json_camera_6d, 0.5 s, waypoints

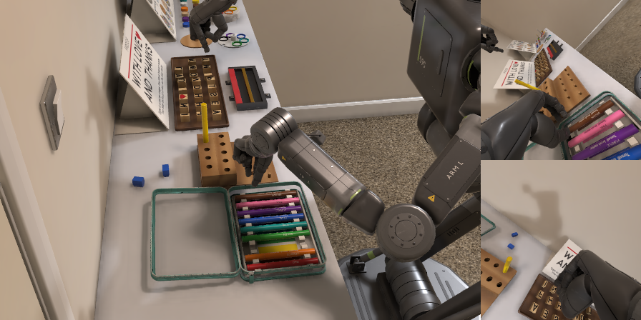R -85 -288 1368, 1 80 60, -99 9 -10, 0, tips 21 44 80, 18 47 124, 6 44 75, -10 40 67, -22 39 60. L 31 37 1226, -16 80 58, 17 60 -78, 19, tips 15 -30 125, 24 -64 126, 6 -64 125, -10 -39 64, -22 -39 58. Base. Camera 851, -1 -80 -61
{"right": {"position": [-0.085, -0.288, 1.368], "rotation": [0.129, 0.598, -0.791, -0.992, 0.086, -0.096], "gripper": 0.000, "thumb": [0.021, 0.044, 0.080], "index": [0.018, 0.047, 0.124], "middle": [0.006, 0.044, 0.075], "ring": [-0.010, 0.040, 0.067], "little": [-0.022, 0.039, 0.060]}, "left": {"position": [0.031, 0.037, 1.226], "rotation": [0.973, 0.029, 0.227, 0.165, 0.600, -0.783], "gripper": 0.019, "thumb": [0.015, -0.030, 0.125], "index": [0.024, -0.064, 0.126], "middle": [0.006, -0.064, 0.125], "ring": [-0.010, -0.039, 0.064], "little": [-0.022, -0.039, 0.058]}, "base": [0.000, 0.000, 0.000]}

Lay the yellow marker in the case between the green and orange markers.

{"right": {"position": [-0.085, -0.289, 1.369], "rotation": [0.129, 0.597, -0.792, -0.992, 0.085, -0.097], "gripper": 0.000, "thumb": [0.021, 0.045, 0.080], "index": [0.017, 0.048, 0.124], "middle": [0.006, 0.044, 0.074], "ring": [-0.010, 0.040, 0.067], "little": [-0.022, 0.039, 0.060]}, "left": {"position": [0.018, -0.049, 1.276], "rotation": [0.719, 0.481, 0.501, 0.144, 0.602, -0.785], "gripper": 0.019, "thumb": [0.015, -0.030, 0.125], "index": [0.024, -0.064, 0.126], "middle": [0.006, -0.064, 0.125], "ring": [-0.010, -0.040, 0.066], "little": [-0.021, -0.039, 0.059]}, "base": [0.000, 0.000, 0.000]}
